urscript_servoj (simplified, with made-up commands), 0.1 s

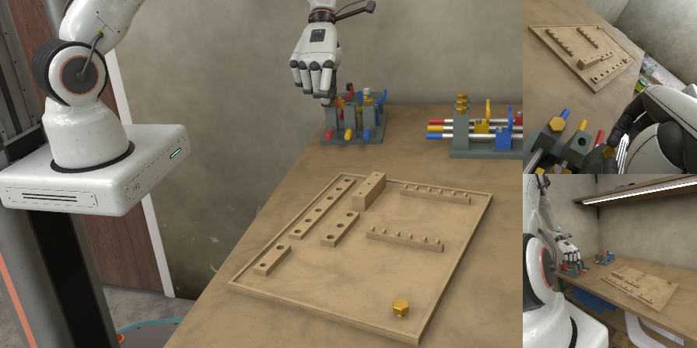R joints -55 45 76 -57 110 115, 456 401 96, 1 -1 -100, 1 -100 1, 6, tips 20 46 155, 25 82 158, 9 64 89, -14 61 80, -31 59 72. Torso joints 546. Base. Camera 798 -847 541, -36 83 -42, 93 34 -13
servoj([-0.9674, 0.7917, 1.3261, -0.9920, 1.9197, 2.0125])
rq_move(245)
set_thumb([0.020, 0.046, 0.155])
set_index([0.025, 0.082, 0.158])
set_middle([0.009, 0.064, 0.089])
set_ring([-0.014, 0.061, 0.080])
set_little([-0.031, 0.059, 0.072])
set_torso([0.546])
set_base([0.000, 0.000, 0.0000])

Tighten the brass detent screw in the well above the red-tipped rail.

servoj([-0.9386, 0.8372, 1.2425, -0.9651, 2.0188, 2.0480])
rq_move(255)
set_thumb([0.028, 0.071, 0.142])
set_index([0.031, 0.060, 0.143])
set_middle([0.009, 0.063, 0.089])
set_ring([-0.014, 0.062, 0.079])
set_little([-0.030, 0.059, 0.072])
set_base([0.000, 0.000, -0.0002])
